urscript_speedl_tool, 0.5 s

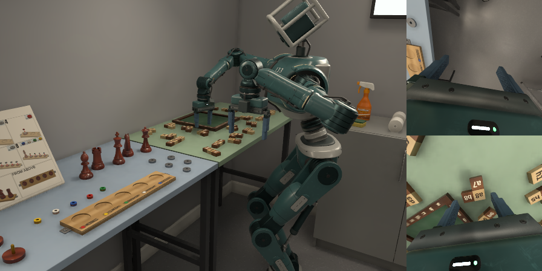R 8 519 1786, -1 100 0, -77 0 -64, 73. L 152 360 1145, 0 100 -1, 83 0 -55, 110. Base. Camera 1373, 1 31 95, 100 -2 0

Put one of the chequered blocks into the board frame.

speedl(in_tool([-0.008, -0.005, 0.052, 0.02, 0.00, 0.02]), a=5) # right
rq_move(86) # right
speedl(in_tool([0.000, 0.000, 0.000, 0.00, 0.00, 0.00]), a=5) # left
rq_move(0) # left
set_base([0.000, 0.000, 0.000])
